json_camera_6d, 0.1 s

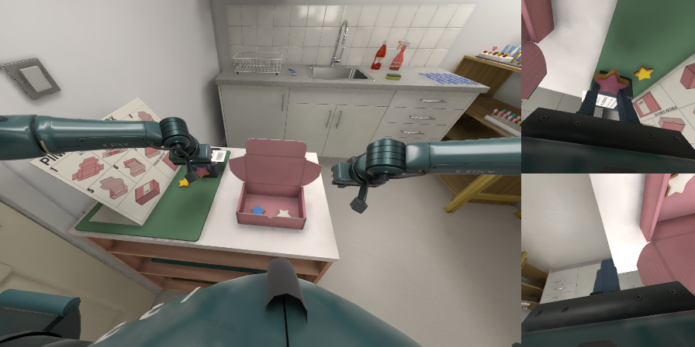R 248 32 530, 5 29 96, -100 -6 8, 0. L -206 -23 604, -2 33 94, -100 3 -3, 33. Base. Head 6 43. Camera 534, 0 -73 -69
{"right": {"position": [0.248, 0.032, 0.530], "rotation": [-0.083, 0.955, -0.283, -0.995, -0.064, 0.075], "gripper": 0.000}, "left": {"position": [-0.206, -0.023, 0.604], "rotation": [0.040, 0.942, -0.333, -0.999, 0.031, -0.033], "gripper": 0.033}, "base": [0.000, 0.000, 0.000], "head": [0.100, 0.758]}

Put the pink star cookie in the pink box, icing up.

{"right": {"position": [0.248, 0.032, 0.530], "rotation": [-0.083, 0.955, -0.283, -0.995, -0.064, 0.076], "gripper": 0.000}, "left": {"position": [-0.178, 0.000, 0.575], "rotation": [-0.062, 0.929, -0.366, -0.998, -0.047, 0.051], "gripper": 0.031}, "base": [0.000, 0.000, 0.000], "head": [0.099, 0.757]}
